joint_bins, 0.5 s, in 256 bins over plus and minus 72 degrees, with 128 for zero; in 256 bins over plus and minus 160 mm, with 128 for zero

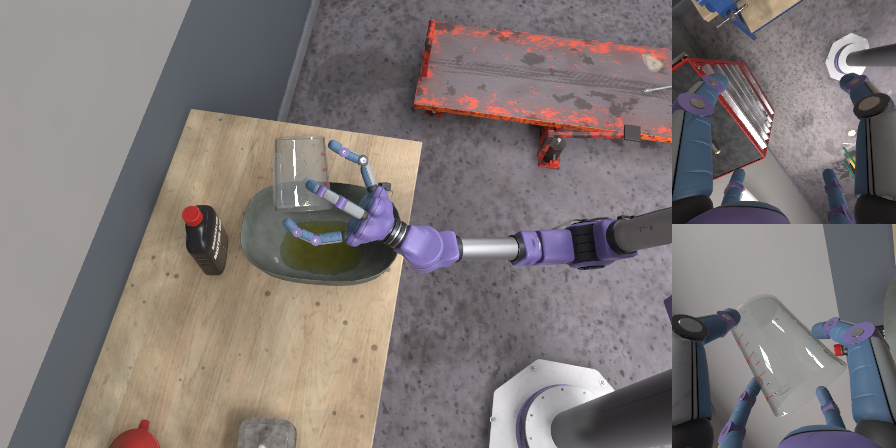R joints 12 14 97 -79 -35 -15, 747 -468 1170, 80 -46 38, 59 71 -39, 162, tips 0 -91 179, 65 0 180, 1 90 179, -62 0 180. L joints 1 131 71 -98 130 -151, 432 662 1404, 0 0 -100, 0 -100 0, 195, tips 0 110 179, 110 0 179, 0 -110 179, -110 0 179. Camera 707 98 2187, 0 -42 -91, -99 10 -5

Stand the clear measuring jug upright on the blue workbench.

128 128 128 128 128 128 211 128 128 128 128 128 128 128 128 128 128 128 128 128 128 128 128 128 128 255 128 128 128 128 128 128 128 128 128 128 128 128
